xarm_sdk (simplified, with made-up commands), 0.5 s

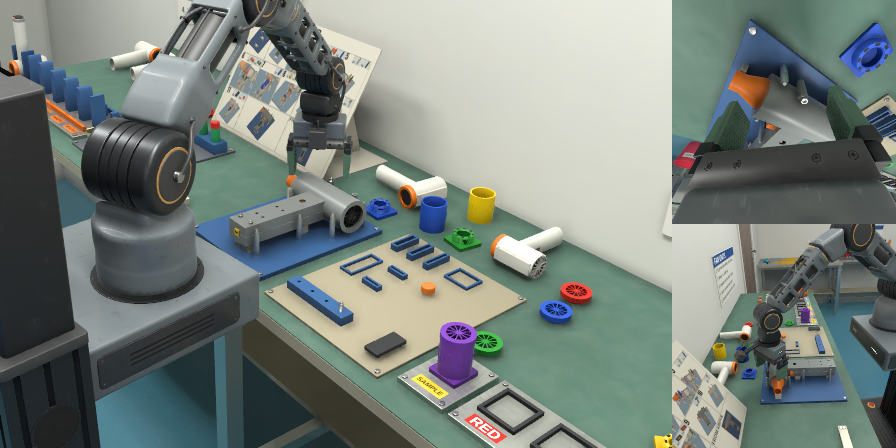R 564 159 87, 1 -1 -100, 63 -78 2, 93. Base. Camera -519 -899 787, 64 60 -48, 70 -72 4
arm.set_servo_cartesian([563.5, 159.4, 87.5, 179.0, -0.2, 39.0])
arm.set_gripper_position(839)
base.move(0.0, 0.0, 0.0)

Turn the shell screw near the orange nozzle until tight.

arm.set_servo_cartesian([550.0, 171.2, 74.3, 179.0, -0.1, 63.4])
